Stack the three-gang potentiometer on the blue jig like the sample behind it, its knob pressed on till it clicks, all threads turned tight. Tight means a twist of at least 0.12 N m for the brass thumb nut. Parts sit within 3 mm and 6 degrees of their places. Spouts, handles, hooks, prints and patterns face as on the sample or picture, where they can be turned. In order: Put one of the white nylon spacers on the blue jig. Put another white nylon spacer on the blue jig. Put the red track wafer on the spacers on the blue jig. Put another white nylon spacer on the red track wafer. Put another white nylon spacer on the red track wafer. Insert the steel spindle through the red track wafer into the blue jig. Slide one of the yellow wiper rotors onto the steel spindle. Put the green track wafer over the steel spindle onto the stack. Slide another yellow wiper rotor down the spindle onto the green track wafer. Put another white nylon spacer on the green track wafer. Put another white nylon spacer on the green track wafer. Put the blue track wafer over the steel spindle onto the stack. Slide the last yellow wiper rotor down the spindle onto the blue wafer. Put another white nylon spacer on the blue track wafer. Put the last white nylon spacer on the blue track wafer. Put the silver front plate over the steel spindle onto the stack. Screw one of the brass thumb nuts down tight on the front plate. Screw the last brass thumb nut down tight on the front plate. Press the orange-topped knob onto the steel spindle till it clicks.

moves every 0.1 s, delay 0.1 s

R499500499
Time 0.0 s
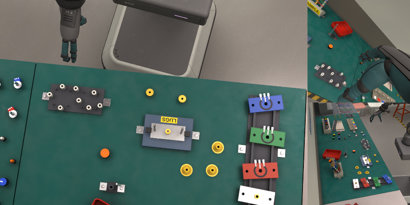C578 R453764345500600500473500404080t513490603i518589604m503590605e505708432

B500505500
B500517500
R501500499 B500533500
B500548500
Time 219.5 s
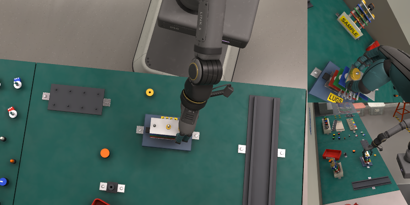C578 R518807300488599500483498401034t513515604i518562605m504563605e532733399

R497498501499456500500t500501500
R497500500499454500500
R498500499498459500500
R500499498498471500500
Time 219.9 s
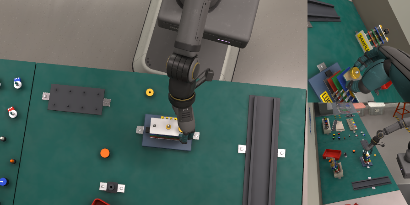C578 R517808300489599495528498404033t513516604i518563605m504562605e531733397

hold
hold
hold
hold
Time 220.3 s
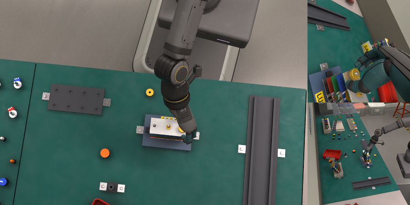C578 R517807300490599492541497409033t513516604i518563605m504562605e531733395

hold
Rt500505500i500495500m500494500
Rt500511500i500490500m500489500
Rt500511500i500489500
R499500500500503500500t500507499i500496499m500498499
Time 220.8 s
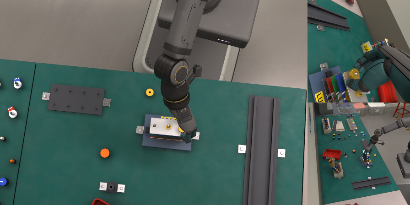C578 R517807300490599492541497409019t513524605i518555605m503554606e531733395

R498501501500515500500t501514495i499492497m500496497
R497501502500528500500t503524490i499486494m500493496
R497500503500537500500t503525489i499484494m500491496
R497499503500541500500t504524490i499482493m501489496
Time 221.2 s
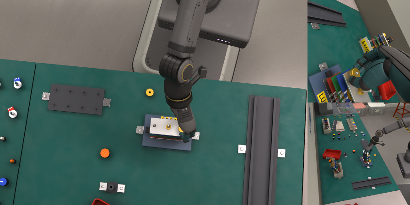C578 R517807300489599495526498404015t512527603i518555605m503556605e531733397

R496499503499543500500m501487495
R495499503499545500500t505521491i498481493m501485495
R495500503499547500500
R496501503499550501500
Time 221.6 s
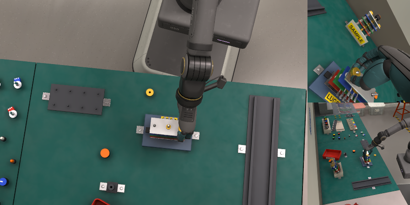C578 R518807300488599500478498402014t509530603i519556605m504558606e532732400

R496501503499545501500
R495501504499533502500t509520491i498481493m500484493
Rt508521491m500487495
hold
